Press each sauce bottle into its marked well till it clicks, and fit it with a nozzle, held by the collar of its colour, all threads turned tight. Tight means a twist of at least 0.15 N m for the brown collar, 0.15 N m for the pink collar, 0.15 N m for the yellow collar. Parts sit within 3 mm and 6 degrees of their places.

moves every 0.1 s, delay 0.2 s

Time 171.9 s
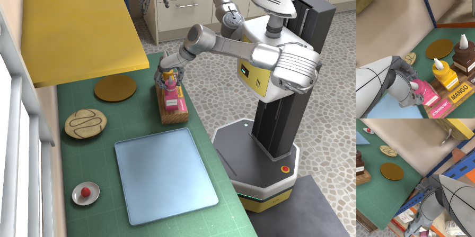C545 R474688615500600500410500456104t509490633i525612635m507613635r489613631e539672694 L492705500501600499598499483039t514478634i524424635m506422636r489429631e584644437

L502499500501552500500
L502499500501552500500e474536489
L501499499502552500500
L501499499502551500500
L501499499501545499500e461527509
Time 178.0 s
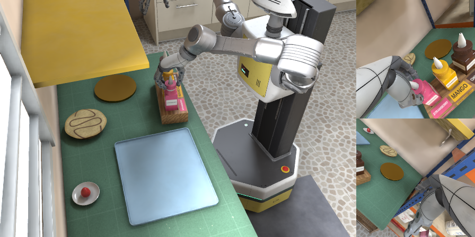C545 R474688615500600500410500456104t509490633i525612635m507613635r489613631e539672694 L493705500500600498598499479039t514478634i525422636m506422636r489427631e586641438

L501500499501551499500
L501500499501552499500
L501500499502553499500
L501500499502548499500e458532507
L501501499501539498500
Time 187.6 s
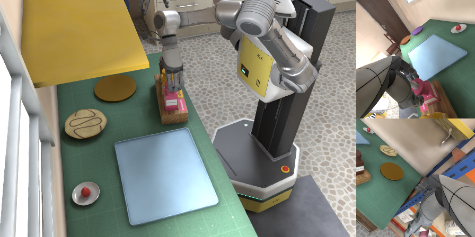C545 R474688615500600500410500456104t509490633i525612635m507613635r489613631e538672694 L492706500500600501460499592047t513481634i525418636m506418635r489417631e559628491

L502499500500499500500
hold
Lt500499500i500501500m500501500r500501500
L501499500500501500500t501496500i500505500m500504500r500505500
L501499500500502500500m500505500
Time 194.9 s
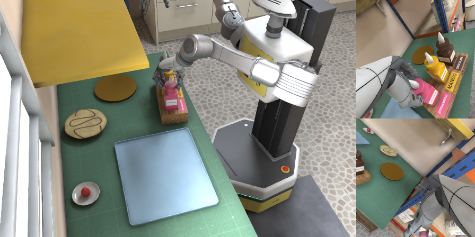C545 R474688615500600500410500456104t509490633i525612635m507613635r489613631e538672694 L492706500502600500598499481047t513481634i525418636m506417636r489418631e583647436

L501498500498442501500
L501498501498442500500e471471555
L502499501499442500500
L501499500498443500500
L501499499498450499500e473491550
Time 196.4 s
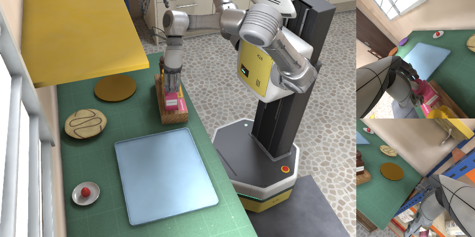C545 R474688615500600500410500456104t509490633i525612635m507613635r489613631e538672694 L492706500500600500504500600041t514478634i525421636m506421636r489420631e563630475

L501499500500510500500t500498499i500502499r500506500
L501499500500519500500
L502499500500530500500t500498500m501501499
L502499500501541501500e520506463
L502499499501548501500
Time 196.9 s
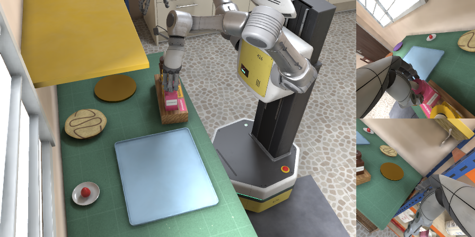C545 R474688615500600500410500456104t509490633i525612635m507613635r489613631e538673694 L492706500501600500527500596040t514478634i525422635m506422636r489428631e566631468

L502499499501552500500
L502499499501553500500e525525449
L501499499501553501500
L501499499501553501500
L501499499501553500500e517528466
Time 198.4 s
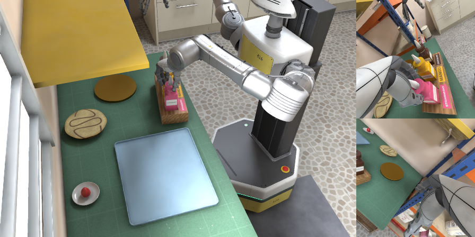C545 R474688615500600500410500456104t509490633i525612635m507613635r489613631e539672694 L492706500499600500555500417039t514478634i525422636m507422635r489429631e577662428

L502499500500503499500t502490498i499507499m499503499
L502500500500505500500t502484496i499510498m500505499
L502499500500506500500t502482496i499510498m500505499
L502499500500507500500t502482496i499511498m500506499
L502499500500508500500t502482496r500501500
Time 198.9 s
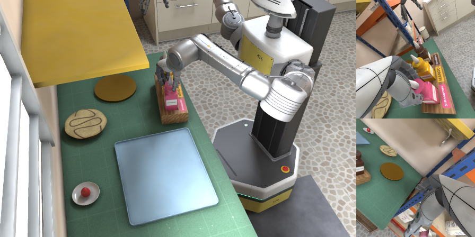C545 R474688615500600500410500456104t509490633i525612635m507613635r489613631e539672694 L493706500500600500551500414037t514476634i525423635m506423635r489429631e575663428

L501499500500508500500t502482496
L501499500500507500500t502482496
L502499500500507500500
L502499500500506500500
L501499500500506500500
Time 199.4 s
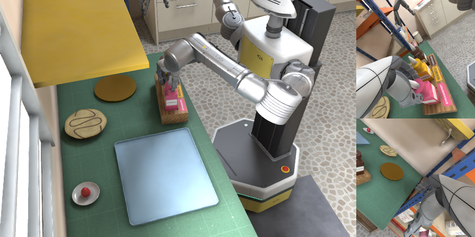C545 R474688615500600500410500456104t509490633i525612635m507613635r489613631e539672694 L493706500500600500540500408036t514476634i525424636m506424635r489430631e572666428

L501499500500506500500t502482496
L502499500500505500500t502482496
L502499500500504500500t502482496
L502499500500503500500t502482496
L501499500500503500500t502482496
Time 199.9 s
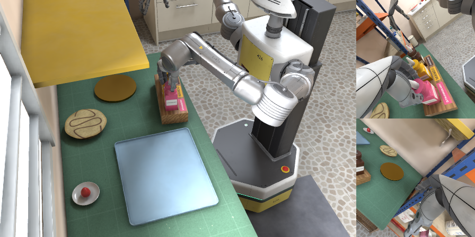C545 R474688615500600500410500456104t509490633i525612635m507613635r489613631e539672694 L493706500500600500531500405036t514476634i525424636m506424636r489430631e570667429

L502499500500500500500t502482496
Lt502482496
Lt502482496
Lt501482496
Lt501482496
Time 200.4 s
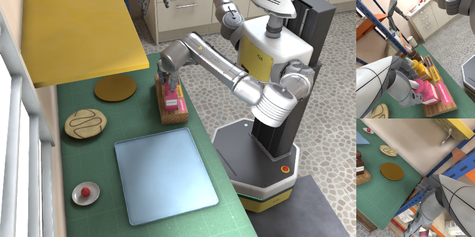C545 R474688615500600500410500456104t509490633i525612635m507613635r489613631e539672694 L493706500500600501531501405036t514476634i525424636m505424636r489430631e570668429

Lt501482496
L501499500499504500500t501482496
L501499500499506500500t501482496
L501499500500506500500t501482496
L502499500500505500500t501482496
Lt501482496
Lt501482496
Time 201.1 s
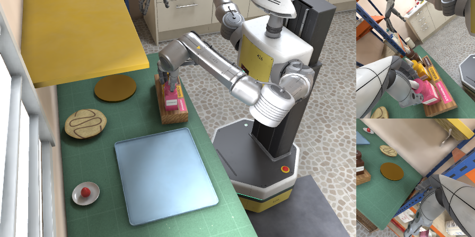C545 R474688615500600500410500456104t509490633i525612635m507613635r489613631e539672694 L493706500500600500525500403036t514476634i525424636m505424636r489430631e569669429

Lt501482496
Lt501482496
Lt500490498i500506499m501503499
L501498500t500499500i500501500m500501500
Lt500501500i500499500m500499500r500499500
L501497500
L502494499500496501500t500500499i500499500m500499500r500498500
L502487499500487501500t500500499i500499500m500499500r500498500
L502476499500476500500t499504500i500495500m500496500r500495500e519476501
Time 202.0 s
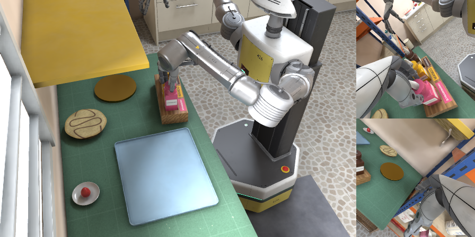C545 R474688615500600500410500456104t509490633i525612635m507613635r489613631e539672694 L493706500500600500524500403040t514479634i525422636m505422636r489429631e569668429

L502465500500465500500i500493500m500494500r500490500e526465505
L501462504500459501500i500495500m501495500r500489500e528459511
L500469512500457501500
L498479520500456501500
L497487527500456501500
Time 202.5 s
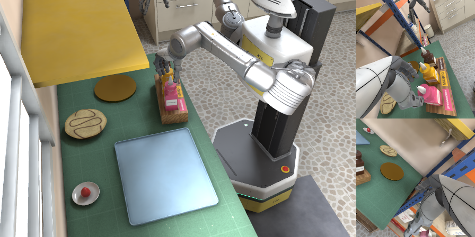C545 R475688615500600500410500456104t509490633i525612635m507613635r489613631e539672694 L493691501500600500571500430050t513482634i525416636m506416636r489417631e581651433

L496493532500456501500e495459542
L496497535500456501500e488460551
L495500537500456501500e482463560
L495503538499456501500e477468568
L495505537499456500500e475474575
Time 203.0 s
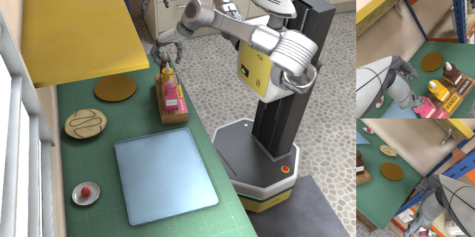C545 R474688615500600500410500456104t509490633i525612635m507613635r489613631e538672694 L490687517500600500600500502051t513483634i525416636m506416636r489416631e579630456

L495506536499456500500e475481579
L495506533499456500500e476489579
L496506530499456501500e476497577
L497507525499461501500e479504566
L498506518499472500500e483508549
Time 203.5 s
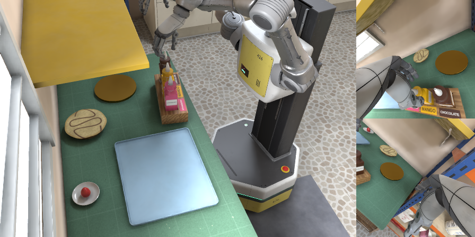C545 R474688615500600500410500456104t509490633i525612635m507613635r489613631e538672693 L487689535500600501568500573051t513483634i525416636m506416636r489416631e568621495

L499508510500483499500
L501514504500492500500
L502520500
L502523499
L501523500
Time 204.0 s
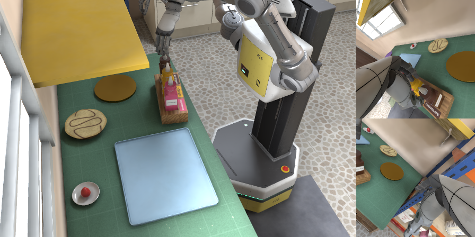C545 R474688615500600500410500456104t509490633i525612635m507613635r489613631e538672693 L486695542500600500536500593051t513483634i525416636m506416636r489416631e562624509

L501519500
L501513500
L502508499
L502504499
hold
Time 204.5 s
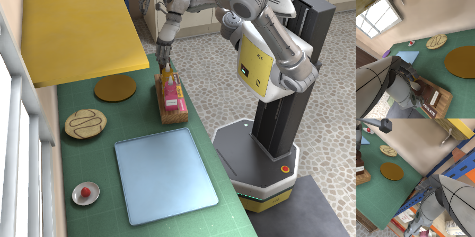C545 R474688615500600500410500456104t509490633i525612635m507613635r489613631e538672694 L486705542500600500537500593051t513483634i525416636m506416636r489416631e559627509

hold
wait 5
L501499500500501500500t501496500i500504499m500504499r500503500
Lt501494500i500506499m500506499r500505500
L502499500500502500500r500505500
L502499499500503500500t501496500i500504500m500504500r500505500
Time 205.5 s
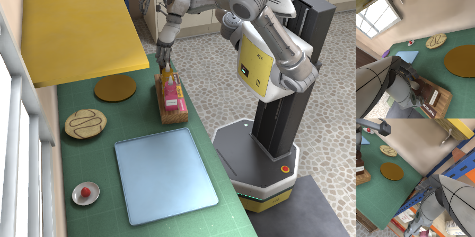C545 R474688615500600500410500456104t509490633i525612635m507613635r489613631e538672694 L486706542500600500537500593044t514480634i525419635m506419635r489418631e559627509

L502499499500503500500t501496500i500504500m500504500r500505500
L501499499500503500500t500499500i500499500m500499500r500504500
L502499500500506500500t500498500i500499500m500499500
L502499500500510500500
L502499500500519500500i500502500m500502500r500502500e505496484
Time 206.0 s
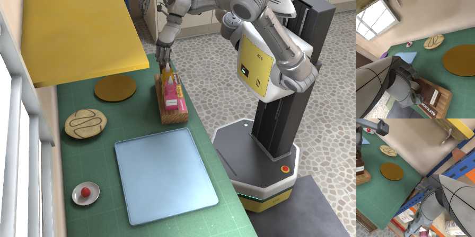C545 R474688615500600500410500456104t509490633i525612635m507613635r489613631e538672694 L486706542500600500544500590040t514477634i525421635m506421635r489425631e560626507

L502499499500529500500
L502499499501541500500
L501499499501549500500e507505444
L501499499501552500500
L501499499501553500500
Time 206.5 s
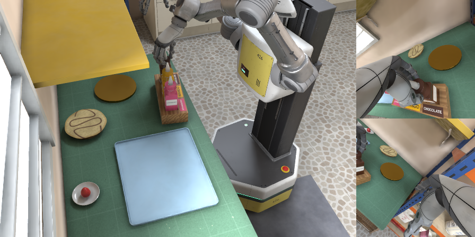C545 R474688615500600500410500456104t509490633i525612635m507613635r489613631e538672694 L486706542500600499586500550039t514477634i525421635m506422636r489427631e563626489

L501499499501554500500e500526441
L501499499501554500500
L502499500501553500500
L502499500502553500500
L501499500501553500500
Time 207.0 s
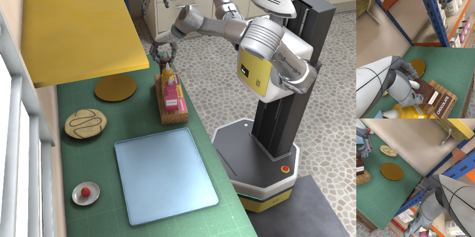C545 R474688615500600500410500456104t509490633i525612635m507613635r489613631e538672694 L486706542500600498590499457039t514477634i525421635m506422636r489427631e562639461

L501500499501552500500t500498499i500501500
L501500499501546499500e469548491
L501500499501536499500
L502500501500521499500t500498500i500502500
L503500500500508499500
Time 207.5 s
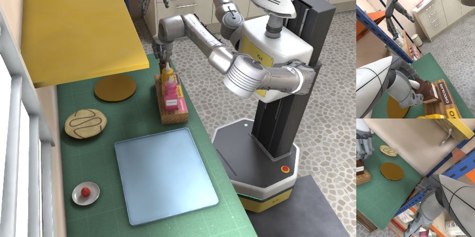C545 R474688615500600500410500456104t509490633i525612635m507613635r489613631e539672694 L486706542499600500528500404039t514477634i525421635m506422636r489427631e549662451

L502499500t500497500i500501500
Lt500497500
Lt500495499i500502499
L502499500500501500500t500491498i499504499m501503499
L502499500500503500500t501487498i499506499m501504499
L501499500500505500500t501488498
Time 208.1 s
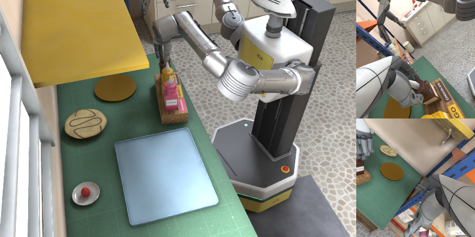C545 R474688615500600500410500456104t509490633i525612635m507613635r489613631e539672694 L486706542500600500521500402039t514477634i525422635m506422636r489427631e547664452

L501499500500506500500t501486498i500507499m500505499
L502499500500507500500t501485497i500508499
L502499500500508500500t501483496i499509498m500506498
L502499500500508500500t501483496i499509498
L502500500500507500500t501484496
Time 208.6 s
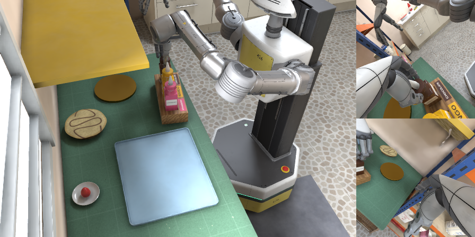C545 R474688615500600500410500456104t509490633i525612635m507613635r489613631e539672694 L486706542500600500512500401037t514476634i525422636m506422635r489427631e545667453

L501499500500498500500t501484496
Lt500484496
Lt500484496
Lt500484496
Lt500484496
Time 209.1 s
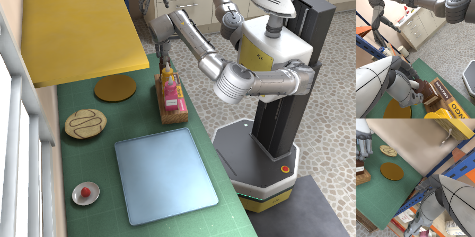C545 R474688615500600500410500456104t509490633i525612635m507613635r489613631e539672694 L486706542500600500510500400037t514476634i525423635m506422635r489427631e544668453

L502499499500501500500t500484496
L502499499500504500500t500484496
L502499500500506500500t500484496
L501499500500507500500t500484497
L501499499500507500500t500484497
L501499500500507500500t500484497
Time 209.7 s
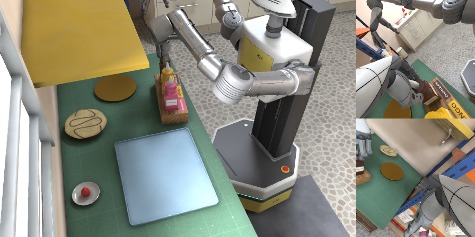C545 R474688615500600500410500456104t509490633i525612635m507613635r489613631e539672694 L486706542500600500504500400037t514476634i525422635m506422635r489427631e543669454

L502499500500507501500t500484496
L502499500500505501500t500484496
L501499500500503500500t500484496
L501498500500503500500t500485497i500509498
L501499500500503500500t500485497
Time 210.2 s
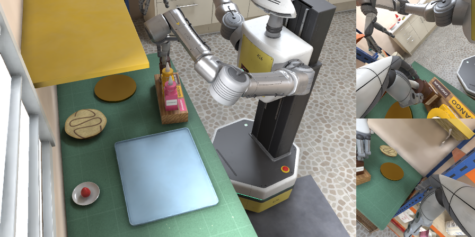C545 R474688615500600500410500456104t509490633i525612635m507613635r489613631e539672694 L486706542500600500494500400037t514475634i524422635m506422635r489427631e541671455

L502499500500503500500t500485497
L502499500500503500500t500485496
L502499500500503500500t499485496
L502498500500503500500t499485496
L502499500500500500500t499485497
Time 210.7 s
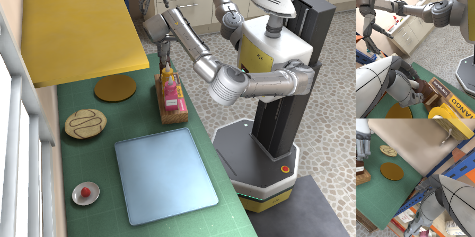C545 R474688615500600500410500456104t509490633i525612635m507613635r489613631e539672694 L486706542500600500491500400036t514475634i525422635m506422635r489427631e540672456

Lt499485497
Lt499485497
Lt499485496
Lt499484496
Lt499484497
L501499500500504500500t499485497
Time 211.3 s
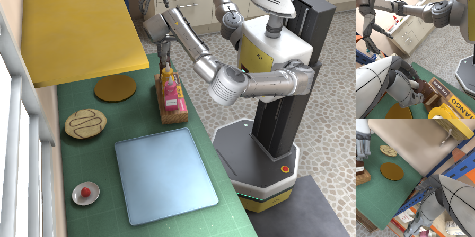C545 R474688615500600500410500456104t509490633i525612635m507613635r489613631e539672694 L486706542500600500491500400036t514475634i525423635m506422635r489427631e541672456

L501499500500507500500t499485497
Lt499485496
L502499499501503500500t499485496
Lt499485496
Lt499485497
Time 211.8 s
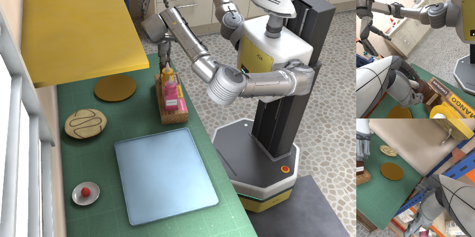C545 R474688615500600500410500456104t509490633i525612635m507613635r489613631e539672694 L486706542500600500486500401036t514475634i525423635m506423635r489427631e539673457

Lt499489498i500506499m500504499
L501499500500500500500t500497500i500502500m500501500
L501499500500498500500t500501500i500499500m500499500
L502499500500494500500r500499500
L502499500500487500500i500499500m500499500r500498500
L501499500500474501500t500500499i500499500m500499500e517481488
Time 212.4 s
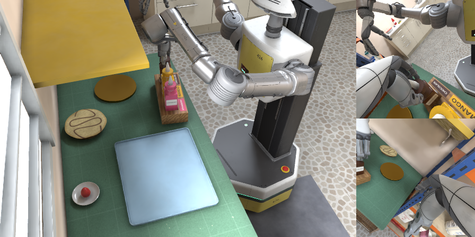C545 R474688615500600500410500456104t509490633i525612635m507613635r489613631e539672694 L486706542500600500490500401040t514477634i525421635m505421635r489427631e540672456

L501499500500463501500t500502500i500496500m500496500r500496500
L502498501500457501500t499507500i500493500m500493500r500491500
L502499502500456500500t498512500i500490500m501490500r500485500e529456501
L501499502501456500500t498512500i500489500m501489500r500485500
L501499501501456501500t498510500i500491500m501490500r500487500
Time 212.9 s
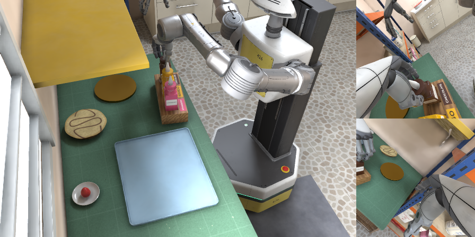C545 R475688615500600500410500456104t509490633i525612635m507613635r489613631e539672694 L486706542501600499551499414054t513484634i525414635m506414635r489416631e552656452

L501498501500456501500m500494500r500493500
L501498501500456501500
L500499502500456501500e507468538
L500499501499457501500
L501499502499465501500
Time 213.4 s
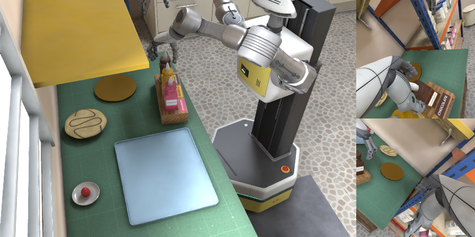C545 R474688615500600500410500456104t509490633i525612635m507613635r489613631e538672694 L486706543501600501597499476073t511494634i525405635m506404635r489404631e562636465

L501499501499475501500
L501499500499487501500
hold
hold
L501499499500500500500
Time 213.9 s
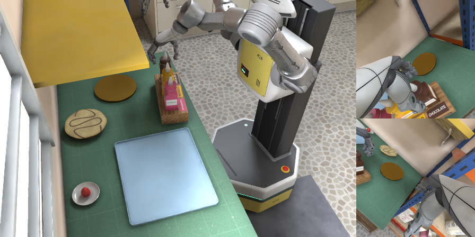C545 R474688615500600500410500456104t509490633i525612635m507613635r489613631e538672694 L486706544500600500599500515073t511494634i525405635m506404635r489404631e562630476

Lt500501500i500498500m500499500r500499500
Lt499504500i500495500m500495500r500495500
L502498500t499505500i500494500m500494500r500495500
L502497500m500496500
L501495500500501500500
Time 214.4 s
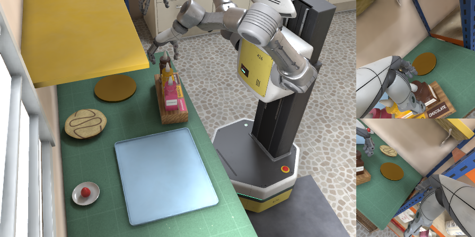C545 R474688615500600500410500456104t509490633i525612635m507613635r489613631e538672694 L486706544500600500599500515081t511497634i525401635m506400635r489400632e562630476

L501489500500505500500r500499500
L502481499500509500500
L502469499500513500500e510498489
L504461500500516500500e512497487
L515461502500518500500e515497485
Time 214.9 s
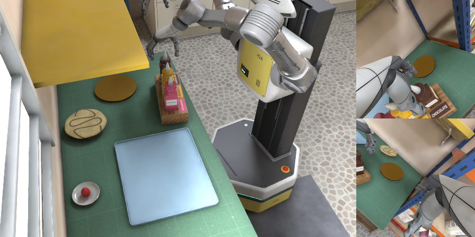C545 R474688615500600500410500456104t509490633i525612635m507613635r489613631e538672694 L486698544500600500600500503084t510499634i525399635m506399635r489398632e565630473

L528466504500518500500
L538471506500518500500
L543475507500518500500
L543480508500518500500
L540484507501517499500e516500485
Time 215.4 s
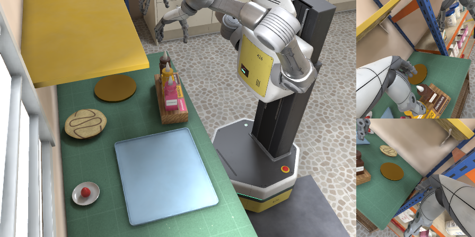C545 R474688615500600500410500456104t509490633i525612635m507613635r489613631e538672694 L500681546499600500596501470084t510499634i525399635m506399635r489398632e574628463

L532488505501513499500
L524492504500509499500
L513497502
hold
hold
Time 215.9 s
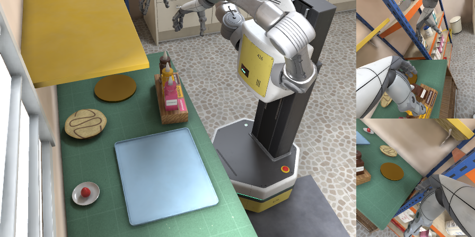C545 R474688615500600500410500456104t509490633i525612635m507613635r489613631e538672694 L514676549499600500587501451084t510499634i525399635m506399635r489398632e581628458

hold
hold
hold
hold
hold
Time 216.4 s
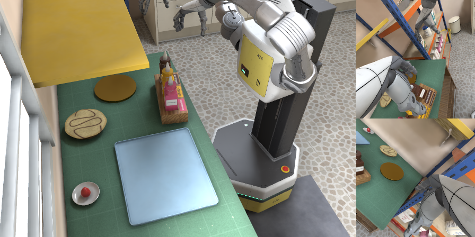C545 R474688615500600500410500456104t509490633i525612635m507613635r489613631e538672694 L514676549500600500587500452084t510499634i525399635m506399635r489398632e580628458

hold
hold
hold
hold
hold
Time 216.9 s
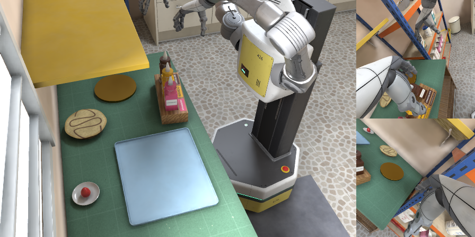C545 R474688615500600500410500456104t509490633i525612635m507613635r489613631e538672694 L514676549500600500587500452084t510499634i525399635m506399635r489398632e580628458

done
